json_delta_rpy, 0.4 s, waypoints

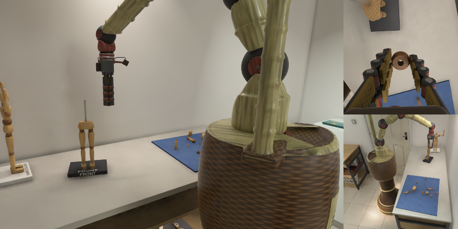R 700 -28 1123, 0 -1 -100, 74 -67 1, 30. Base. Camera -144 776 1341, 52 -82 -24, -84 -54 3

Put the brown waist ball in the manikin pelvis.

{"arm": {"position": {"x": 20.5, "y": 112.0, "z": 66.9}, "rotation": {"roll": 0.4, "pitch": 0.1, "yaw": 0.0}, "grip": 0.00}, "base": {"forward": -0.1, "left": -0.2, "turn_left": 0.0}}
